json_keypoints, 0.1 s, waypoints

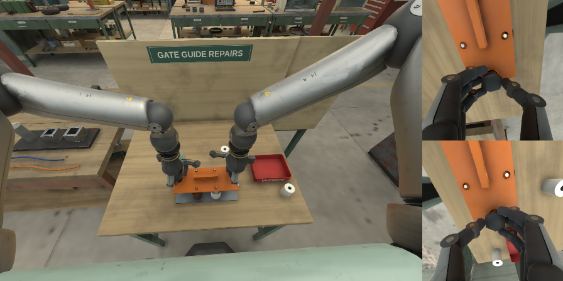R 413 -111 968, 0 0 -100, 98 -18 0, 34, tips 0 -22 144, 23 17 145, 0 29 148, -23 17 145. L 416 110 966, 0 1 -100, -96 29 0, 34, tips 0 25 145, 23 -17 145, 0 -27 147, -23 -17 146. Base. Camera 132 -5 1523, 64 -4 -77, -6 -100 0
{"right": {"points": [412.5, -111.1, 1088.2, 386.0, -106.1, 968.2, 439.1, -115.6, 968.2], "thumb": [0.0, -22.3, 144.2], "index": [23.0, 17.2, 144.8], "middle": [0.0, 29.4, 148.0], "ring": [-23.0, 17.0, 145.4]}, "left": {"points": [416.3, 109.0, 1086.3, 390.3, 118.2, 966.5, 442.0, 102.6, 966.2], "thumb": [0.0, 24.9, 144.6], "index": [23.0, -17.4, 145.2], "middle": [0.0, -26.8, 146.9], "ring": [-23.0, -16.6, 145.7]}, "base": [0.0, 0.0, 0.000]}

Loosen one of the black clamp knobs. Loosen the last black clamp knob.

{"right": {"points": [411.9, -109.3, 1087.3, 384.8, -101.0, 967.3, 439.0, -116.6, 967.3], "thumb": [0.0, -24.5, 144.2], "index": [23.0, 20.0, 144.8], "middle": [0.0, 29.3, 147.2], "ring": [-23.0, 17.6, 145.3]}, "left": {"points": [417.0, 110.3, 1085.9, 390.8, 122.7, 966.0, 442.9, 100.5, 965.7], "thumb": [0.0, 26.3, 144.6], "index": [23.0, -20.2, 145.2], "middle": [0.0, -28.6, 147.0], "ring": [-23.0, -18.1, 145.7]}, "base": [0.0, 0.1, 0.000]}
